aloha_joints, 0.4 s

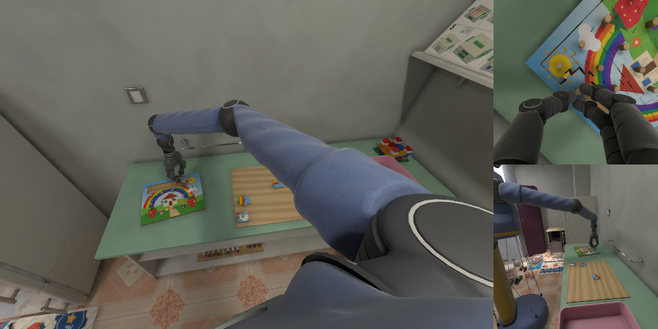R joints 78 10 -103 47 -71 0 7, 961 -82 58, 1 0 -100, -53 85 -1, 0, tips 0 -10 176, 15 15 178, -15 4 176. Torso joints 823. Base. Head -31 45. Camera 129 -45 900, 60 -36 -71, -51 -86 0
[1.354, 0.178, -1.791, 0.826, -1.232, 0.002, 0.120, 0.00, 0.000, -0.010, 0.176, 0.015, 0.015, 0.178, -0.015, 0.004, 0.176, 0.823, 0.000, 0.000, 0.000, -0.537, 0.786]

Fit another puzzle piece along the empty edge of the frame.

[1.338, 0.176, -1.794, 0.816, -1.216, -0.003, 0.114, 0.00, 0.000, -0.003, 0.173, 0.015, 0.004, 0.174, -0.015, 0.003, 0.175, 0.823, 0.000, 0.000, 0.000, -0.536, 0.786]
